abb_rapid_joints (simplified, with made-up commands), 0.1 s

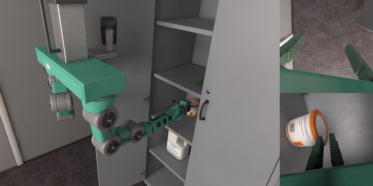R joints -4 7 61 21 64 -14 33, 789 -136 118, 96 25 -13, 12 3 99, 16. L joints 68 -60 85 90 115 154 47, 120 532 53, 0 0 -100, 0 -100 0, 104. Torso joints 158. Base. Camera -342 -902 864, 57 68 -46, 78 -63 3
T_ROB_R: MoveAbsJ [-4.0,6.7,61.2,20.7,63.6,-14.2,32.8], v10, fine, tool0;
T_ROB_R: g_MoveTo 15.5;
T_ROB_L: MoveAbsJ [68.0,-60.0,85.0,89.9,115.2,153.5,47.1], v10, fine, tool0;
T_ROB_L: g_MoveTo 104.0;
Set_torso [157.7];
Set_base [0.0,0.0,0.0];

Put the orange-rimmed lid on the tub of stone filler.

T_ROB_R: MoveAbsJ [-3.9,10.0,42.4,37.9,76.1,-13.1,20.3], v800, fine, tool0;
T_ROB_R: g_MoveTo 22.5;
T_ROB_L: MoveAbsJ [68.0,-59.9,85.0,89.9,115.2,153.6,47.2], v10, fine, tool0;
